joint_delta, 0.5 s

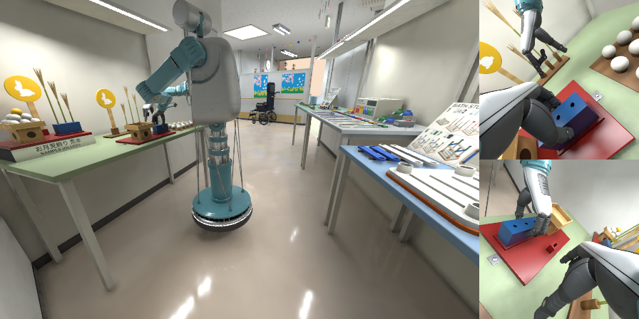R joints 60 34 -48 60 89 -74 -70, 563 -238 844, 0 0 -100, 18 98 0, 69, tips 15 -12 123, 15 101 125, 7 43 75. L joints 64 -3 -93 83 21 -73 75, 441 -128 807, 0 0 -100, -94 34 -1, 34, tips 16 -21 124, 22 -70 125, 5 -70 125. Torso joints 307. Base. Camera -155 1148 1036, 1 -93 -37, -100 -1 -1

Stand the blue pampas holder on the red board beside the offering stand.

R500500500500500500500476t500517501i500482500m500500500 L499500500499499502500507t500504500i499496500m500496500 B500500500
